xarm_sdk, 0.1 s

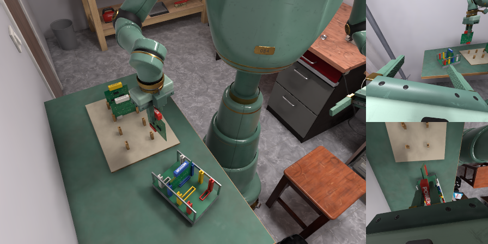R 337 -306 255, -1 0 -100, -71 71 1, 13. L 341 229 322, 61 -78 -15, -76 -53 -37, 110. Base. Camera 820 -164 810, -64 -8 -76, -12 99 0
right.set_servo_cartesian([336.8, -305.7, 255.1, 179.6, -0.5, -134.8])
right.set_gripper_position(102)
left.set_servo_cartesian([341.1, 228.7, 322.2, -112.3, -66.5, -121.1])
left.set_gripper_position(850)
base.move(0.0, 0.0, 0.0)

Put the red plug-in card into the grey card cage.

right.set_servo_cartesian([361.8, -279.3, 257.9, 179.7, 0.1, -152.3])
right.set_gripper_position(0)
left.set_servo_cartesian([341.3, 228.8, 322.1, -112.3, -66.6, -121.1])
